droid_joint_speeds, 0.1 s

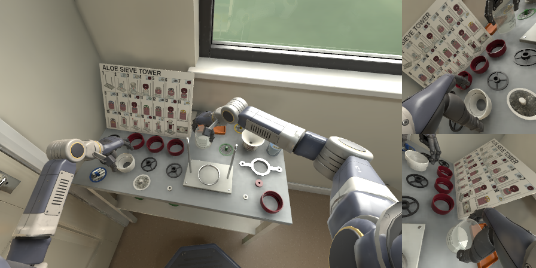R joints 31 62 -87 73 62 -47 0, 581 -60 78, 1 0 -100, 74 68 0, 70, tips 15 5 124, 24 90 125, 6 91 125, -10 40 61, -21 40 55. L joints 72 35 -74 92 46 -65 -21, 503 276 62, 0 1 -100, -91 42 0, 92, tips 15 6 125, 24 -100 125, 6 -100 125, -10 -40 66, -22 -39 59. Torso joints 608. Base. Head -5 52. Camera 110 -6 683, 62 -6 -79, -9 -100 0

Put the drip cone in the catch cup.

[0.17, 0.14, -0.01, 0.60, -0.47, -0.37, 0.97, 0.42, 0.000, 0.000, 0.000, 0.000, 0.000, 0.000, 0.000, 0.000, 0.000, 0.000, 0.000, 0.000, -0.005, -0.002, -0.014, 0.00, 0.00, 0.00, 0.00, 0.00, 0.00, 0.00, 0.05, 0.000, 0.000, 0.000, 0.000, 0.000, 0.000, 0.000, 0.000, 0.000, 0.000, 0.000, 0.000, 0.000, 0.000, 0.000, -0.001, 0.000, 0.000, 0.00, 0.00, 0.00]
